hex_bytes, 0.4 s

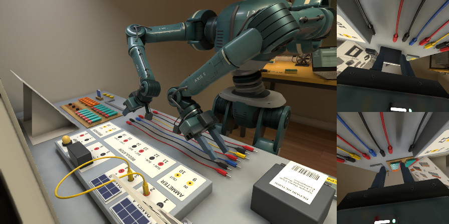R -201 328 814, -58 63 52, -67 0 -74, 40. L 120 329 463, 48 64 -60, 78 0 63, 40. Base. Camera 397, -3 39 92, 100 7 0

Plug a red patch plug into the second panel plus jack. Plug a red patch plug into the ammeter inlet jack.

8577F8855800800800A2886680D848800800800A28800800800
